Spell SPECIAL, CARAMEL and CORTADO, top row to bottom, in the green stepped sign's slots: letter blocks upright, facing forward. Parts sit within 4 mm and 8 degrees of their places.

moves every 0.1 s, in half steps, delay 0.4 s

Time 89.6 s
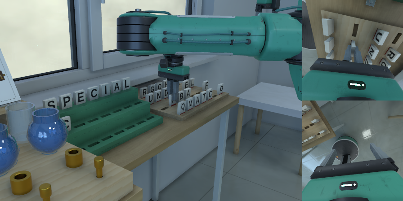C518 R624528590500600500577500564110e713491609 L522587524500600499420501560011e493517437

L441470426e511496415
L435490418500500500500e516504411
L434498415
L434500415
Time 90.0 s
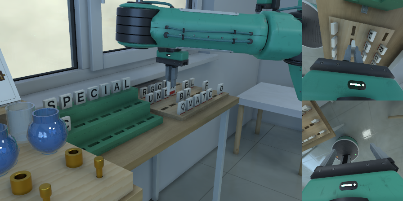C518 R624527590500600500577500564110e713491609 L517572518500600500420500560011e494511426

L433502414
L432500416
L433498417
L434498415
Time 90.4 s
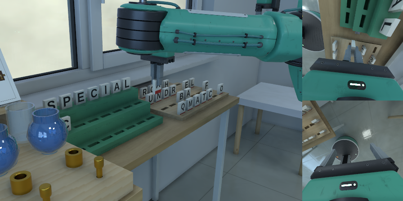C518 R624527590500600500577500564110e713491609 L502570501500600501420500560011e498514406

L434500415
L434500415
L434500415
L433500417
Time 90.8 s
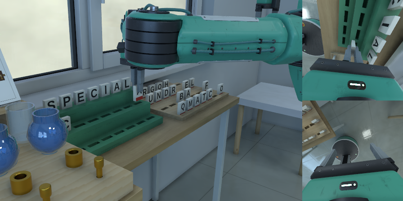C518 R624527590500600500577500564110e713491609 L486570482500600500420500560011e505516389

L433500417
L435500418
L441500426
L451500436
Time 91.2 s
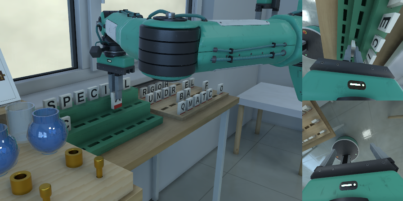C518 R624527590500600500577500564110e713491609 L471571464500600500420500560011e511518379

L467504454
L481506475
L493502489
L500498497
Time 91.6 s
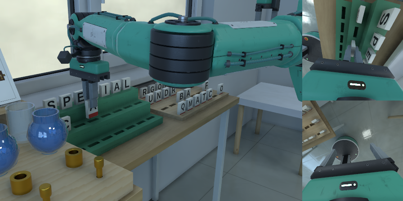C518 R624527590500600500577499564110e713491609 L456571447500600500420500560011e515519374

hold
hold
hold
hold
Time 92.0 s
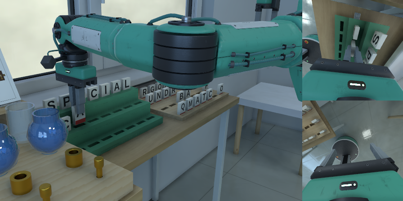C518 R624527590500600500577499564110e713491609 L452573442500600500420500560011e515519373

L505496504
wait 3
L502502501500502500500
L500510500
L500518500
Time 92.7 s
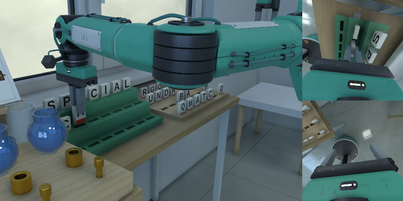C518 R624527590500600500577499564110e713491609 L453572442500600500420500560011e515519374

L502524501
L503520500
L503510500
L503502500
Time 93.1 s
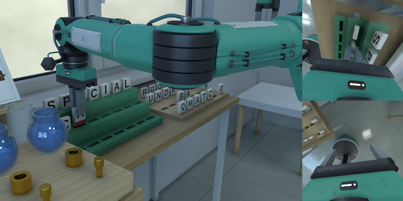C518 R624527590500600501577499564110e713491609 L452575442500600500420500561011e515519374

L503500500
hold
hold
L503500500500500500510
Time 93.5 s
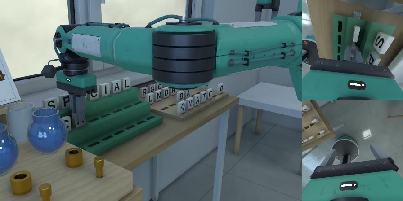C518 R624527590500600501577499564110e713491609 L452578442500600500421500561011e515519374

hold
hold
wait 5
L503488500
L503474500
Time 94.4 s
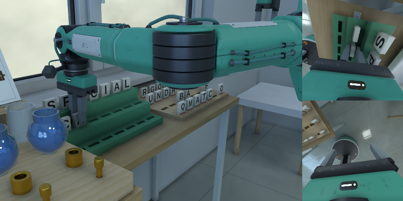C518 R624527590500600500577499564110e713491609 L452579442500600500421500561021e515519374

L505450504
L510424510
L523422526
L540440547
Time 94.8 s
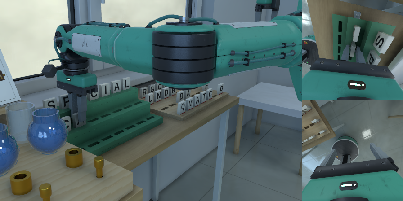C518 R624527590500600501577499564110e713491609 L452576442500600500421500561021e515519374

L552468566500500500507
L562494579
L568508584
L570514586
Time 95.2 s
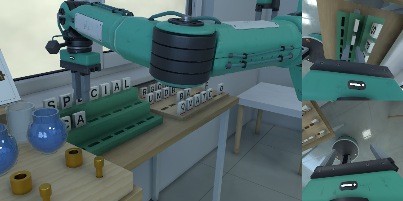C518 R624527590500600501577499564110e713491609 L457562448499600500421500561021e514518375

L567514586
Re497500500 L567514586e468494551
L569514587e468492556
L569514587
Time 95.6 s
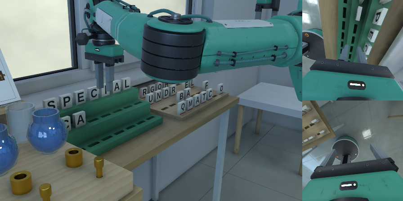C518 R624527590500600500577499564110e713491609 L471563466499600500420499561028e509518382

L565516589
L558516591
L550518595
L542518599e471498599
